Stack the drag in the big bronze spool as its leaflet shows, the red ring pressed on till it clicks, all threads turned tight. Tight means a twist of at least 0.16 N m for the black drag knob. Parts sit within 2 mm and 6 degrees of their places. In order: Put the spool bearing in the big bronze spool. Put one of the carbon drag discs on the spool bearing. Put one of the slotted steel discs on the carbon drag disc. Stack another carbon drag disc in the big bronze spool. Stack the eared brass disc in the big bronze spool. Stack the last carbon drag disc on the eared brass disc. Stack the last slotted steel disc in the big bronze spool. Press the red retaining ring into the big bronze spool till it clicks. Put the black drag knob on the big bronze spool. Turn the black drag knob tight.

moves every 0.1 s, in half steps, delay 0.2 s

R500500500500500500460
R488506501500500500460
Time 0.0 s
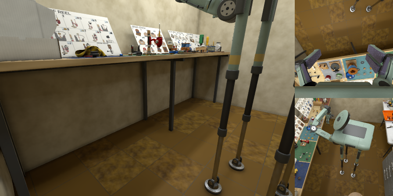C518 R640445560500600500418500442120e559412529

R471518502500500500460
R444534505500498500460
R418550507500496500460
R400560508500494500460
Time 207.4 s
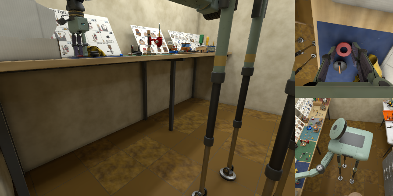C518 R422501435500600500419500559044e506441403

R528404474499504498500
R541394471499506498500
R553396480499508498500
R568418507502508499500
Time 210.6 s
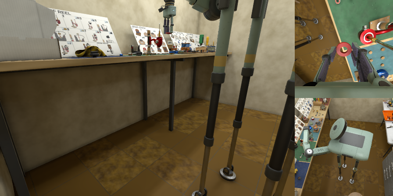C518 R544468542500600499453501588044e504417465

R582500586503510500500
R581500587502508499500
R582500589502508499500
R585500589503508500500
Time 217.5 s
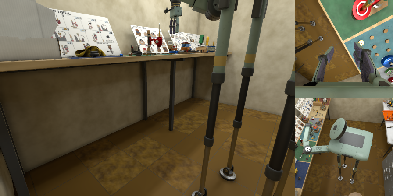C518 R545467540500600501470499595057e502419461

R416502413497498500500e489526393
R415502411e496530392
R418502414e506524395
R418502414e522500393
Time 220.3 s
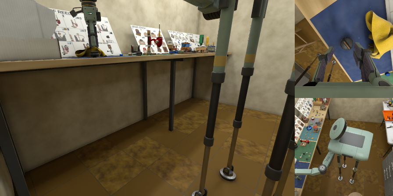C518 R433492444501600500467500595057e510439398

hold
hold
hold
hold
R500514503
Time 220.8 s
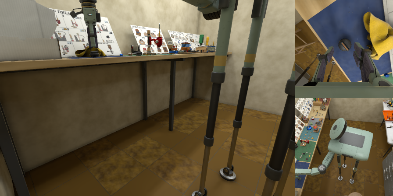C518 R433492444500600500467500595057e510439398

R498530504
R498538504
R498532504
R500526503
R500522500
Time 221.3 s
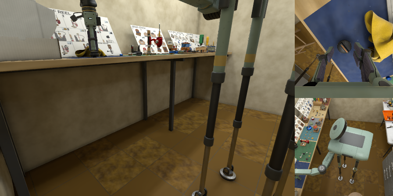C518 R433498445500600500467500595057e510442398

R500514500
hold
R500500500
hold
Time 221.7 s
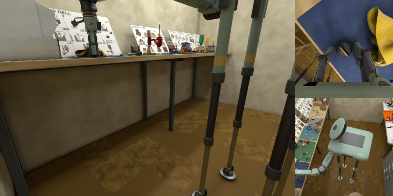C518 R433502445500600500467500595057e509444398

hold
hold
R500500500500500500481
hold
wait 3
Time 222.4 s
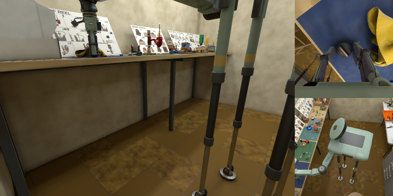C518 R433502445500600500467500595046e509444398

hold
R500500500500500500493
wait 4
R502480499
R506458495
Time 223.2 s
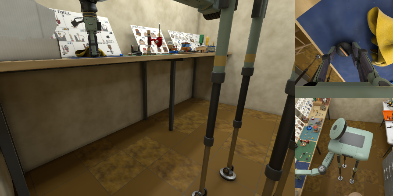C518 R433502445500600500467500595045e509444398

R533440480
R563438467500502500500
R588438474
R595446496502502499500
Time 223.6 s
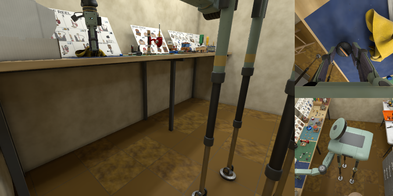C518 R437493442500600499468500595045e515438392

R591458534500502497500
R588468564500504497500
R581474581
R580476585500502497500e494484512
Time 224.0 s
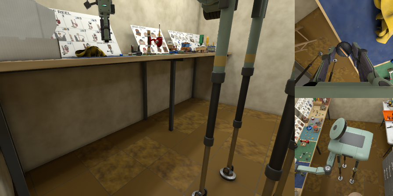C518 R458482446499600500470500595045e523432384

R580476585e487484520
R580478585500502497500
R581476587502504499500
R578476587502504499500
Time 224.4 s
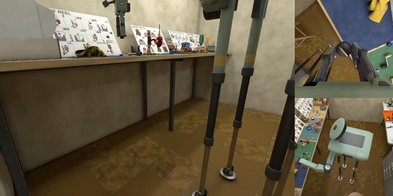C518 R474477463499600499471500596045e521428388

R577476585
R581476587502502499500
R578478584502502499500
R578480584502504499500
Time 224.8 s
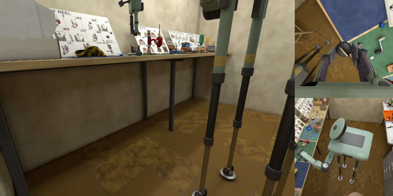C518 R490472481499600500473500596045e517422395

R581482587e468478567
R580484585e457502575
R580488585502502499500e457504583
R580492585502504499500e465494589
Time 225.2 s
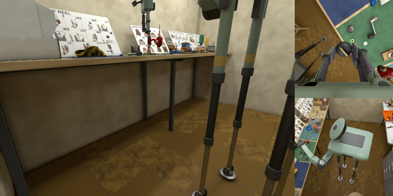C518 R504469496499600500474500597045e511417409

R578494584e465502597
R580496585502502499500e468504604
R578500587502502499500e478498607
R580500585500504500500e481506614
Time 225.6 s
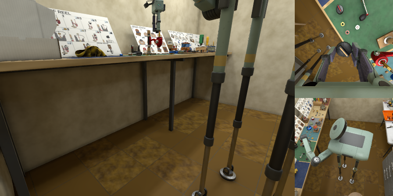C518 R521467513499600500476500597045e504418428

R578500584e490506616
R577500585502502499500e503494610
R580500585502502499500e513488610
R581500584e512512619
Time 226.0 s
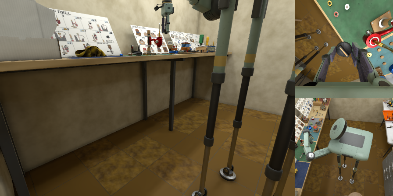C518 R537467531499600499478501598045e502417452

R581500587502502499500e520516620
R578500587502504499500e533504610
R578500587e544492605
R575500586503502500500e549492598
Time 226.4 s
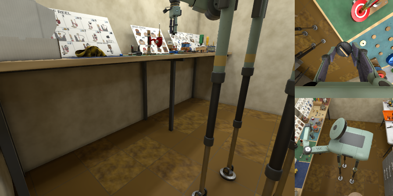C518 R554467549500600499479501598045e507418477

R572502591503502500500e556498598
R567504595e563502593
R563504600503502500500e567508592
R557506602503504500500
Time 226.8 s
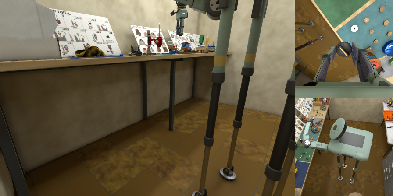C518 R571467570500600499481501598045e518417497

R550508605
R544510607
R536514601503502500500
R529518588
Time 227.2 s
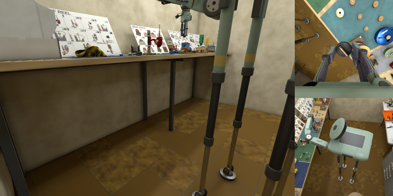C518 R581469588500600499483501599045e535420516

R517522560503502500500
R507526530
hold
R496506501
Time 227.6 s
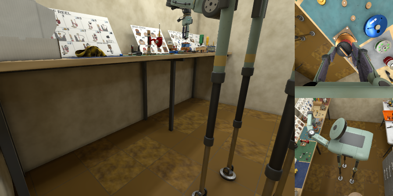C518 R587473604500600499484501599045e546425524

hold
R500500500
hold
hold
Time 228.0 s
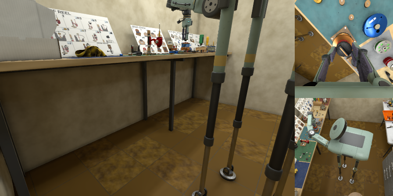C518 R586474604500600500484500599045e546425524

hold
R502506499
R502510496
R500516497
R500516500
R500518500
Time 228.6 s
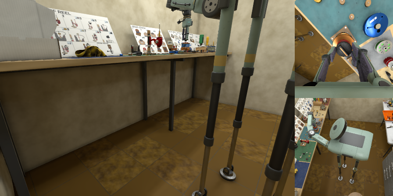C518 R587476603500600500484500599045e545425524

R500514500
hold
hold
R500502500500546500500
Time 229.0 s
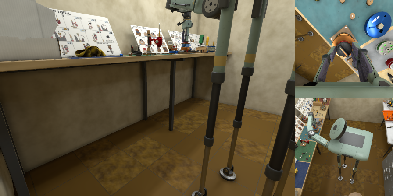C518 R587478603500600500484500599045e545427524

R500502500500590500500
R500502500500612500500
R500502500500614500500
R500502500500614500500
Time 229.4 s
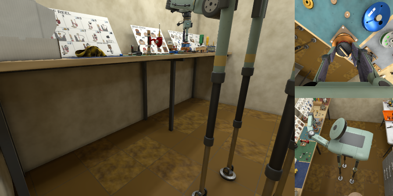C518 R587478603500600500533500594045e544428524

R500502500500614500500
R500502500500612500500
R500502500500612500500
R500502500500612500500
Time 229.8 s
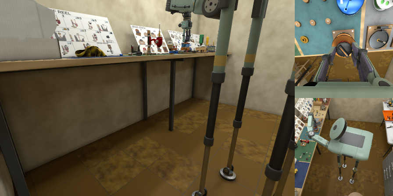C518 R586478603500600500587500550045e544430525

R500502500500614500500
R500502500500614500500
R500502500500614500500
R502502499498614501500
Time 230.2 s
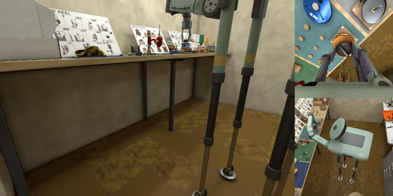C518 R586478603500600500596500473045e544432525

R502502499498614501500
R502502499500614500500
R502502499500612500500
R502502499500614500500
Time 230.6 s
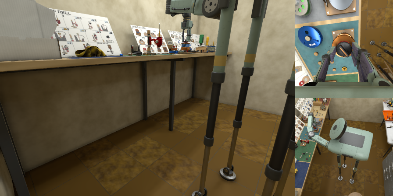C518 R586479603500600500547500412045e544433525

R502502499498614501500
R502502499500612500500
R502502499500610500500
R502502499498614501500
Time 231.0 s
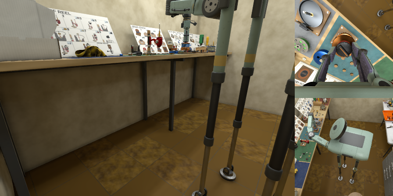C518 R586479603500600500460500408045e544434526

R502502499498614501500
R502502499498616501500
R500502500498612501500
R500502500498612501500
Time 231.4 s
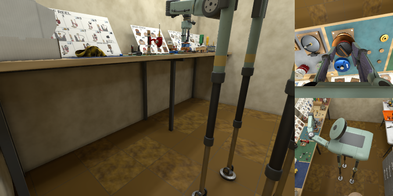C518 R587479603500600501406500466045e543435526

R500502500498604501500
R500502500498570501500
R500502500500528500500
hold
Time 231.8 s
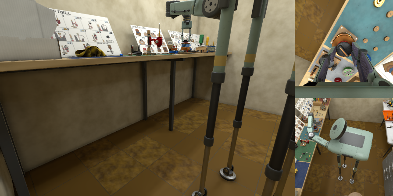C518 R587479603500600500406500533045e544436526

hold
R500502500500498500512
hold
R500502500
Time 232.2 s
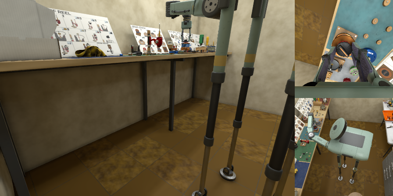C518 R587479603500600500407500536045e544436526

hold
R500500500500492500500
R500500500500456500500e501506502
R500500500500418500500
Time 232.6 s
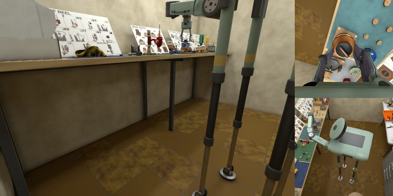C518 R587479603500600500406500533057e543436526

R500500500500394500500
R500498500500388500500
R500500500500388500500
R500500500500390500500
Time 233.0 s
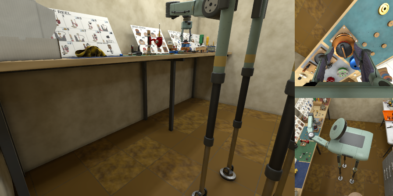C518 R587479603500600500405500468057e544436526

R500500500500392500500
R500500500500390500500
R500500500500390500500
R500500500500390500500
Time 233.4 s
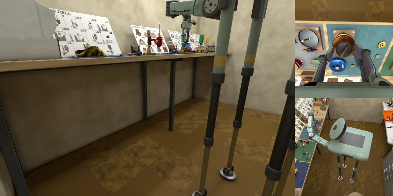C518 R587479603500600500447500415057e544435526

R500500500500390500500
R500500500500390500500
R500500500502390499500
R500500500502390499500
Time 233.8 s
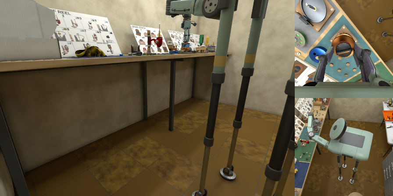C518 R587479603500600500522500402057e544434526

R499500498500390500500e498502501
R500500500500390500500
R500500500500388500500
R500500500500388500500
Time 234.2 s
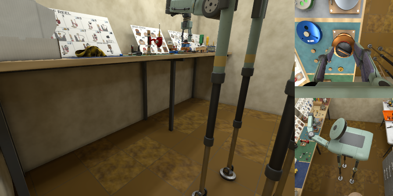C518 R587479603500600500589500455057e544433525

R500500500500392500500
R500500500500392500500
R500500500500390500500
R500500500500390500500
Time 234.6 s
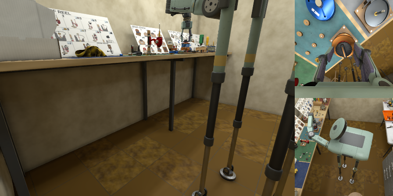C518 R587479603500600500597500522057e544431525

R500500500500392500500
R500500500500390500500
R500500500500388500500
R500498500502398499500
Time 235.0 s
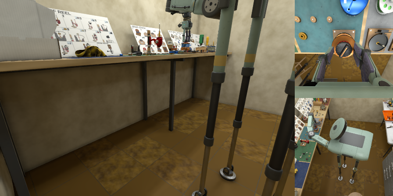C518 R587479603500600500553500585057e544429525

R500500500500432500500
R500500500500474500500
hold
hold
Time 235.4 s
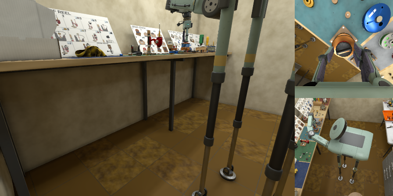C518 R587479603500600500497500600057e544428524

R499500498500500500481
hold
hold
hold
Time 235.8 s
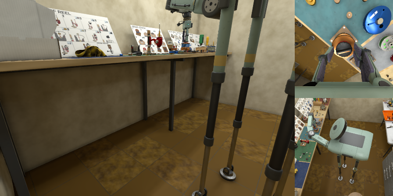C518 R586479603500600500496500600050e544428524

hold
hold
hold
hold
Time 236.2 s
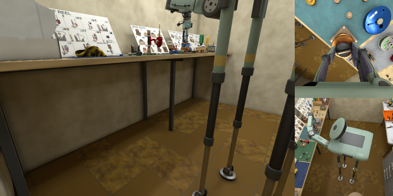C518 R586479603500600500496500600045e544428524

R500500500500508500504
R500500500500544500500
R500500500500584500500
R500500500498606501500
R500500500498610501500
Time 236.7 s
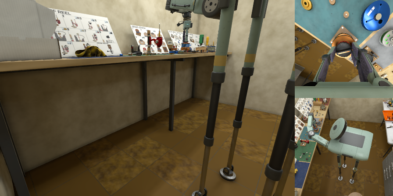C518 R586479603500600500526500597045e544428524

R502500499500612500500
R500500500500610500500
R500500500498610501500
R500500500498612501500
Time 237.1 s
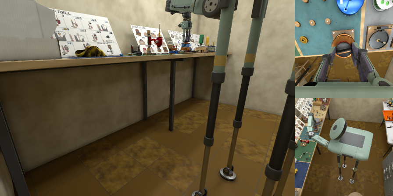C518 R586479603500600501586500550045e544430525

R500500500498612501500
R500500500498610501500
R500500500498612501500
R500500500498610501500
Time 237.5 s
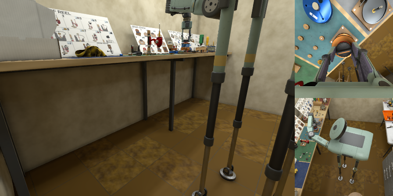C518 R586479603500600500597500474045e543432525

R500500500500608500500
R500500500500610500500
R500500500501612502500
R500500500501612502500
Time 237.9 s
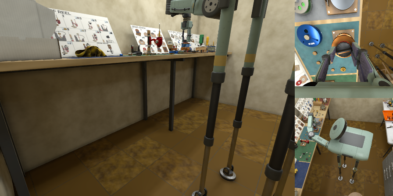C518 R586479603500600500551500414045e544433526

R500500500500612500500
R500500500500612500500
R500500500500610500500
R500500500500608500500
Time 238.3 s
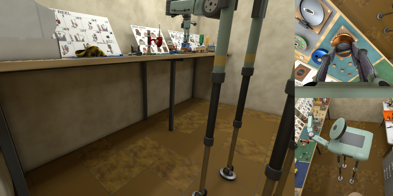C518 R586479603500600500465500406045e544435526

R500500500500612500500
R500498500500612500500
R500498500500612500500
R500498500500610500500
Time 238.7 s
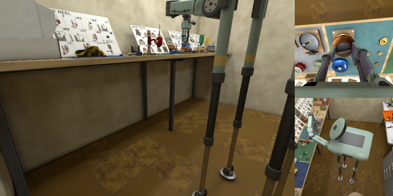C518 R586479603500600500413500451045e544436526

R500498500500610500500
R500498500500602500500
R500498500500568500500
R500498500500528500500
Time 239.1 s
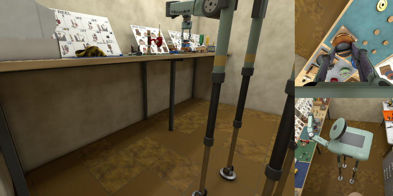C518 R586479603500600500403500524045e544436526

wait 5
R502496499
hold
hold
R502496499500500500512
hold
